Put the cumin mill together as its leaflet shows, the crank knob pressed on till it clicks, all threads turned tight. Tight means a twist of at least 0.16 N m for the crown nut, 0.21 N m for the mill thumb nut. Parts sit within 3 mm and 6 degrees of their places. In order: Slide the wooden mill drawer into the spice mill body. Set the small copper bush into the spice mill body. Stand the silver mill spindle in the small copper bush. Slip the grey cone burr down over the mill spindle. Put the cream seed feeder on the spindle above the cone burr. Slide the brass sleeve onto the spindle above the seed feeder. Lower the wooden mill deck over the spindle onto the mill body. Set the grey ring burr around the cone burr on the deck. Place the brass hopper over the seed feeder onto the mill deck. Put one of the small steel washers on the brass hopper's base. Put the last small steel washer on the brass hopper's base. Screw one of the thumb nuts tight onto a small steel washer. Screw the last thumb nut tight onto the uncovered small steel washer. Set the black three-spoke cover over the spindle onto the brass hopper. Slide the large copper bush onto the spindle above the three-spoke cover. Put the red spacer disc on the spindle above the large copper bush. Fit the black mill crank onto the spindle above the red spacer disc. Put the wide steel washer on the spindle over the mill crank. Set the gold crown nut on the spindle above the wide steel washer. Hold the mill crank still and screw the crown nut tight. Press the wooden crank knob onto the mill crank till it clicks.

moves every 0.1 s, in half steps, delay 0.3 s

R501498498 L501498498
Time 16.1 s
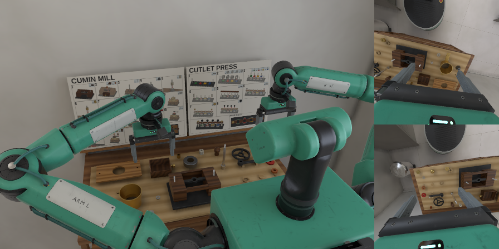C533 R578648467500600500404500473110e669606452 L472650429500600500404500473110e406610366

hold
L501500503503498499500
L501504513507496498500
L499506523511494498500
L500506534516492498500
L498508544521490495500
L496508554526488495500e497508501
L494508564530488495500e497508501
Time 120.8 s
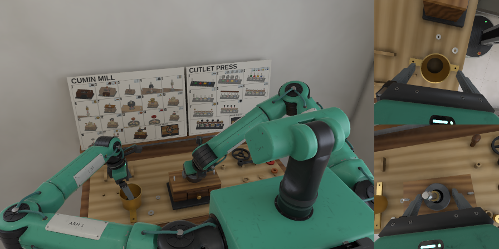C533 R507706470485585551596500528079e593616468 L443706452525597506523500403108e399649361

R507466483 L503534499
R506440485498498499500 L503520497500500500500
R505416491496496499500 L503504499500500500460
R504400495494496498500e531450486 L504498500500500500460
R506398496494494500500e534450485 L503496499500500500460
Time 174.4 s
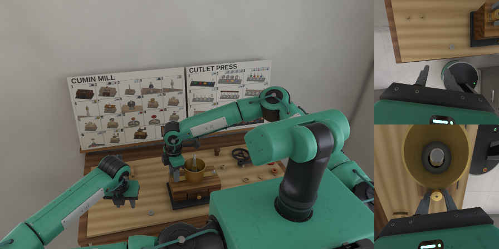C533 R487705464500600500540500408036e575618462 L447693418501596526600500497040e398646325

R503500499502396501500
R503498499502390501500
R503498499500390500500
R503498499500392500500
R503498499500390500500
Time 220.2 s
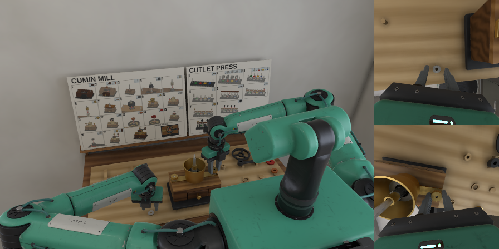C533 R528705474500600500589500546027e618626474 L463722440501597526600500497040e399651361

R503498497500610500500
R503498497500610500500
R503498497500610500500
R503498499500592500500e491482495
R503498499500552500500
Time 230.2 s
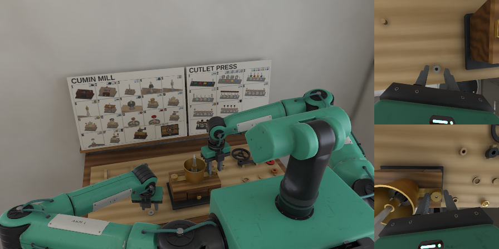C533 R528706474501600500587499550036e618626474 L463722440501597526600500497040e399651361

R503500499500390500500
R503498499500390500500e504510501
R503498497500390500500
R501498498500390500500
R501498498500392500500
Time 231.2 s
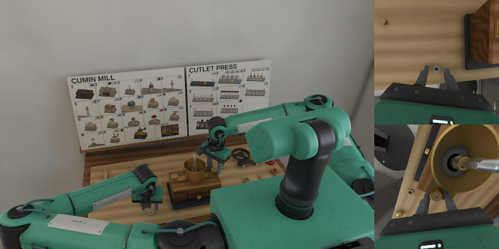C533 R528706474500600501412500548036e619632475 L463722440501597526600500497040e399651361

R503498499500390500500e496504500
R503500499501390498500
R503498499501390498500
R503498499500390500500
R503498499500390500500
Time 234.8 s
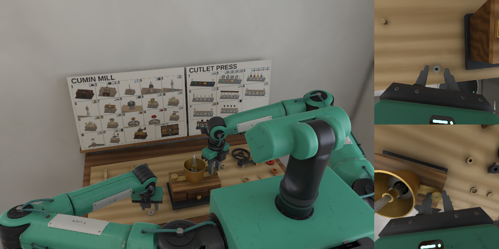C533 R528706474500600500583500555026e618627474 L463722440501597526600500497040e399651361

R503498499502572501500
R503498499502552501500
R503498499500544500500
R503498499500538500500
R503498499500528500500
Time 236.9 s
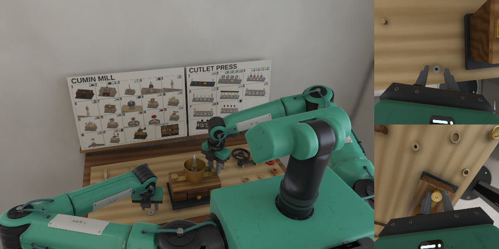C533 R528706474501600500575500433026e617622473 L463722440501597526600500497040e399651361

hold
R503498497500482500500
R503498497500440500500
R503500499500404500500
R503500499500388500500
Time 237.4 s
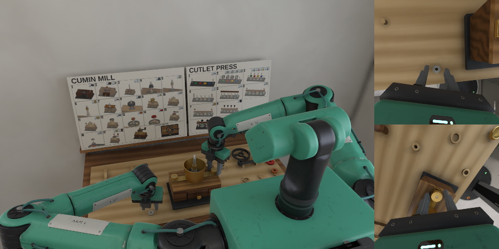C533 R528706474501600500578500437036e617622473 L463722440501597526600500497040e399651361

R503498499500402500500
R503498499500446500500
R503500499499482502480
hold
hold
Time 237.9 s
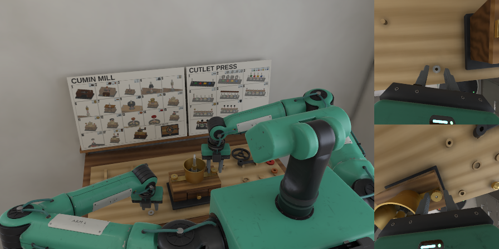C533 R528706474501600501600499509036e618626474 L463722440501597526600500497040e399651361

hold
R503498497500508500500e496492499
R503498497500522500500
R503498497500534500500
R503498497500538500500
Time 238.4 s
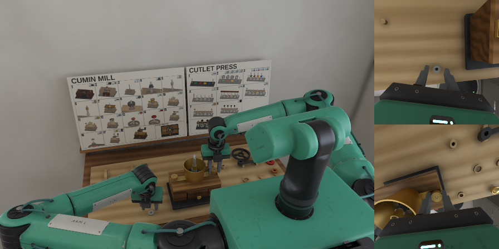C533 R528706474500600500599500511027e618627474 L463722440501597526600500497040e399651361

R503498499500538500500
R503498499500540500500
R503498499500540500500
R503498499500538500500
R503498499500534500500
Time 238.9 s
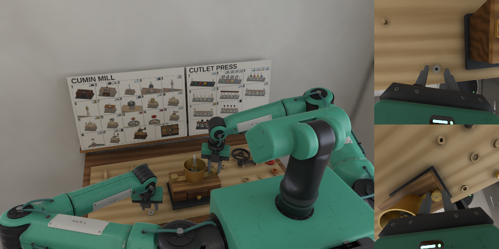C533 R528706474500600500597500478027e618625474 L463722440501597526600500497040e399651361

R503498499500528500500
R503498499500524500500
R503498499500522500500
R503498499500520500500
R503498499500516500500
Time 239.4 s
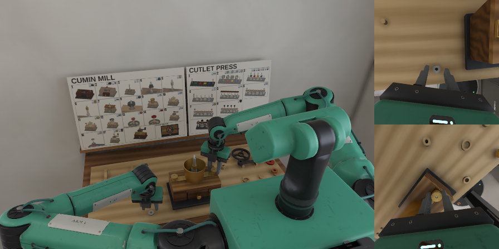C533 R528706474500600500589500454027e617624474 L463722440501597526600500497040e399651361

R503498499500512500500
hold
hold
R503498499500502500513
hold
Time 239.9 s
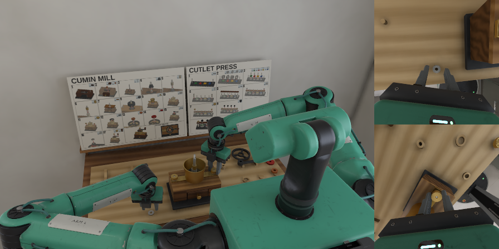C533 R528706474500600500582500443026e617623474 L463722440501597526600500497040e399651361

hold
hold
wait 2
R503496497
R503482497
R504464500
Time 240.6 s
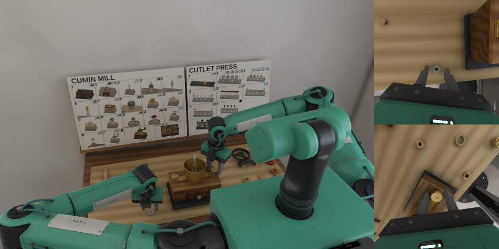C533 R528706474501600500581500442039e617623474 L463722440501597526600500497040e399651361

R518470524503506497500
R540490556506512496540
R557510580508516495540
R565518587509518493540e530502499
R566520590509518493540
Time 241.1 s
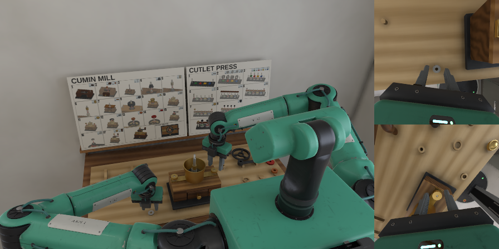C533 R532701479502600502579500439043e620621473 L463722440501597526600500497040e399651361

R564518589509518493526
R564520589510518491500
R566518590510518491500
R566518590508518490500
R564518589508518490500
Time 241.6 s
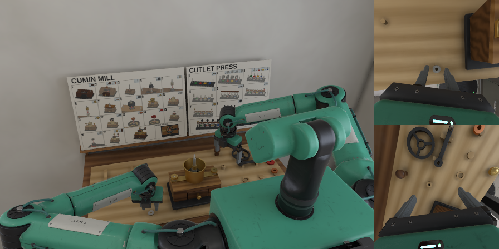C533 R549707503510599509568500426109e628623473 L463722440501597526600500497040e399651361

R562518584507518492500
R557516574507516492500
R542512553507512494500
R524512531504506495500
R512508513
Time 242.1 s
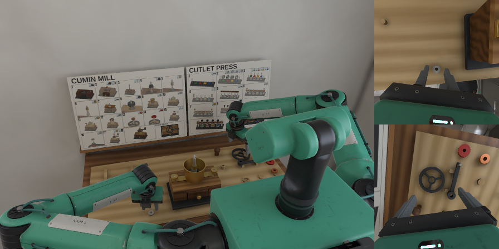C533 R564711524519597512556499417109e630626473 L463722440501597526600500497040e399651361

R505502504
hold
hold
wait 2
R501518498
R499538497e485522505
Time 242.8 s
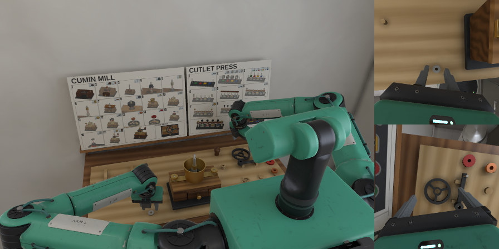C533 R569714530522597513553500415109e629629474 L463722440501597526600500497040e399651361

R501552498e483528506
R500552500501500503500e484530507
R503546499
R503532497
R501516498
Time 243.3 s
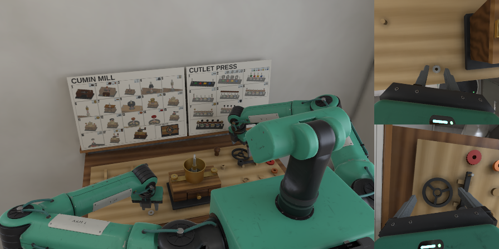C533 R568724531522597513552500415109e627633475 L463722440501597526600500497040e399651361

hold
hold
R503498499500502500460
R503498499500502500460
R503498497500500500460
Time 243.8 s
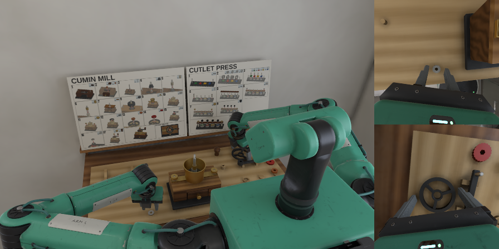C533 R568728530522597514553500415109e627636475 L463722440501597526600500497040e399651361

hold
hold
R501498498500500500460
R501498498500500500490
R501498498500500500490
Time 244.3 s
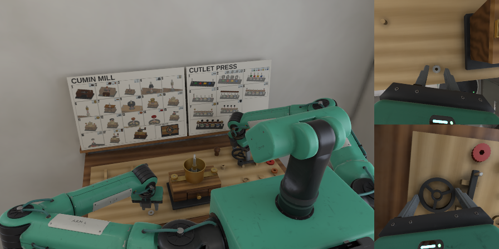C533 R568728530522597514552500415094e627636475 L463722440501597526600500497040e399651361

R503498499500500500490
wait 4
R501480498
R498458495500496500500
R482438480500492500500
R466430461500488500500
R452430447500486500500
R446436440500486500500
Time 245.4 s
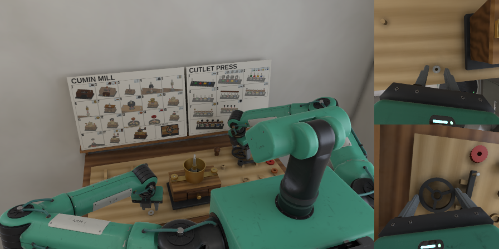C533 R567723530522597514554500416093e628632475 L463722440501597526600500497040e399651361

R441440436500486500500
R441438436500484500500e469458492
R441438436500484500500
R441440436500486500500
R442440434500486500500
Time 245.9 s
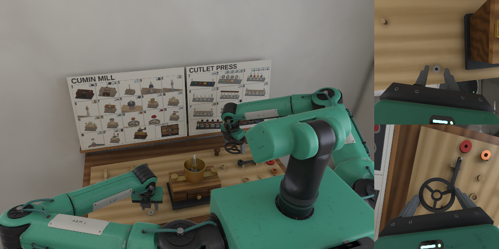C533 R553706516520597517564500423093e624621473 L463722440501597526600500497040e399651361

R443440437500486500500
R444440435498486499500
R442440434500484500500
R441440436500484500500
R441438436499486502500
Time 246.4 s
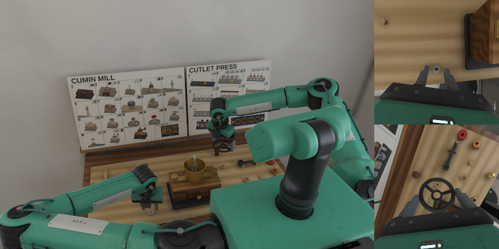C533 R537691499517596520574500433093e614611470 L463722440501597526600500497040e399651361

R441438436499486502500
R443440437500484500500
R443444437500484500500
R443452437500484500500
R454484448500484500500e455490484
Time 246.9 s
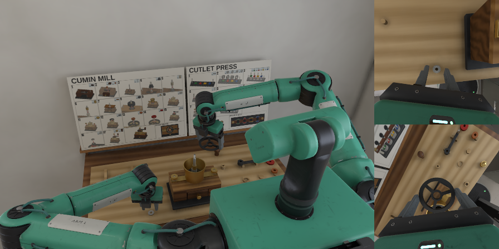C533 R520675483514597522583501444093e603603465 L463722440501597526600500497040e399651361

R469518464500486500500e466506493
R487532484499490502500e480516503
R498530495
R503516497500498500500
R503506497
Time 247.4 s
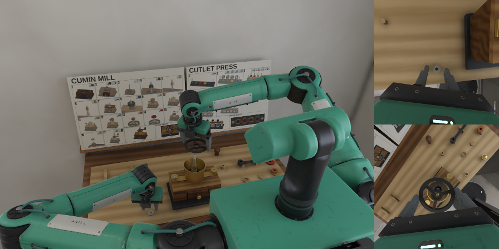C533 R508670471512596523589500455093e594600462 L463722440501597526600500497040e399651361

hold
hold
R503514497500498500500
R502532494
R502544494499498502500
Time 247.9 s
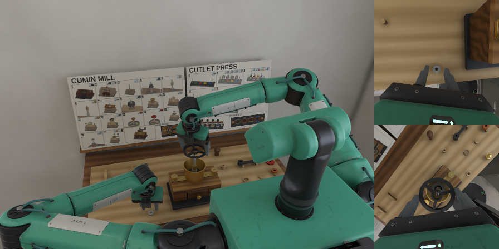C533 R507674470511597523590500457093e593602463 L463722440501597526600500497040e399651361

R501546496
R503546497
R503540499
R503530499
R503518499
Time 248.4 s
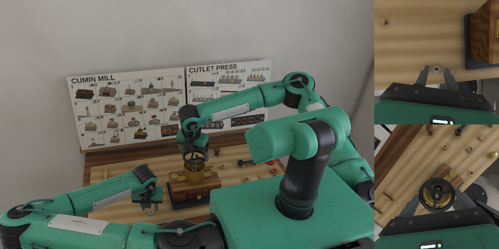C533 R507684470510597523591500458093e591608465 L463722440501597526600500497040e399651361

R503514497
R503512497
hold
hold
R503498499
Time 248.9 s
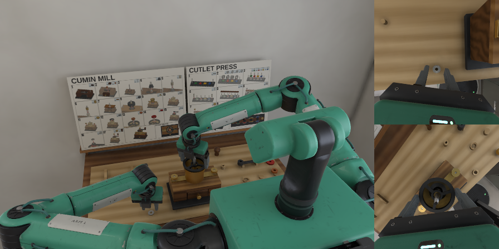C533 R507692469510597523591500458093e590611466 L463722440501597526600500497040e399651361

hold
hold
hold
R503498499500500500512
hold
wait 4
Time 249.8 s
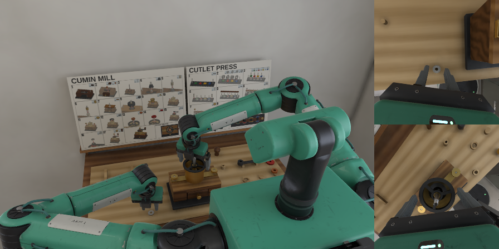C533 R507692470511597523591500458105e590611466 L463722440501597526600500497040e399651361

hold
R502484494
R499464491
R499434491502498501500
R503414497503496499500
R528418506503492499500
R557442518503490499460
R580482525503492499460
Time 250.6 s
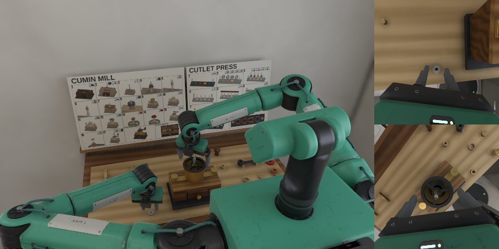C533 R507682468510597524591501459105e592605464 L463722440501597526600500497040e399651361

R592518529503494499460
R594542530503494499475
R594548530503492499500
R592548529e582522510
R592548527501494498500e583522507
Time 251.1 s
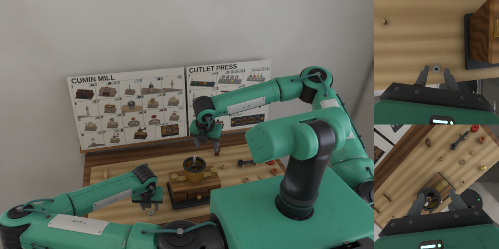C533 R524676474509596527594500466055e612603466 L463722440501597526600500497040e399651361

R592548527503494499500e582526504
R594548528503494499500e585530501
R594548530502494501500e586528495
R592548529502494501500
R592548529503494499500
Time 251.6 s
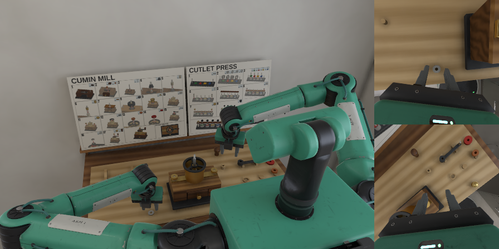C533 R546688481508595529596500471046e630608468 L463722440501597526600500497040e399651361

R592548529503494499500
R592548527503494499500
R594548528503494499500e577532474
R592548529503494499500e571530472
R592546529503494499500e577544468
